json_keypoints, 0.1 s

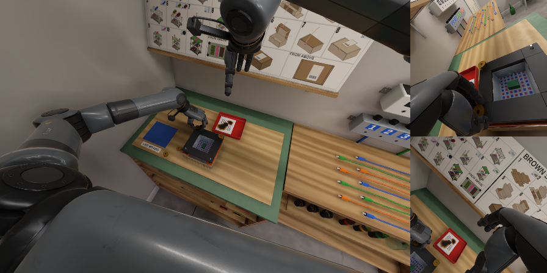R 502 49 454, 0 0 -100, 100 0 0, 96, tips 17 -13 122, 29 106 123, 6 107 125, -18 107 121. L 559 186 101, -1 1 -100, -29 96 1, 18, tips 18 -28 123, 25 -63 124, 6 -64 124, -13 -42 57. Base. Head 16 56. Camera 118 20 712, 54 15 -83, 28 -96 0
{"right": {"points": [502.1, 49.3, 573.7, 444.3, 49.2, 453.7, 560.3, 49.3, 453.8], "thumb": [16.8, -12.7, 121.9], "index": [29.1, 106.0, 123.5], "middle": [5.6, 107.0, 124.6], "ring": [-18.0, 106.8, 121.1]}, "left": {"points": [559.6, 184.7, 221.2, 553.1, 204.0, 101.4, 564.1, 167.3, 101.0], "thumb": [17.7, -28.3, 123.2], "index": [25.0, -62.8, 123.7], "middle": [5.6, -63.5, 123.9], "ring": [-13.5, -42.0, 57.0]}, "base": [0.0, 0.0, 0.000], "head": [0.279, 0.977]}

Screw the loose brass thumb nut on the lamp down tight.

{"right": {"points": [502.8, 49.2, 573.5, 444.8, 49.1, 453.5, 560.8, 49.2, 453.5]}, "left": {"points": [559.3, 184.1, 222.5, 559.6, 196.1, 102.5, 555.9, 172.8, 102.5], "thumb": [18.3, -43.1, 118.7], "index": [24.2, -58.0, 122.4], "middle": [5.6, -56.0, 121.0], "ring": [-13.3, -41.7, 57.2]}, "head": [0.280, 0.977]}
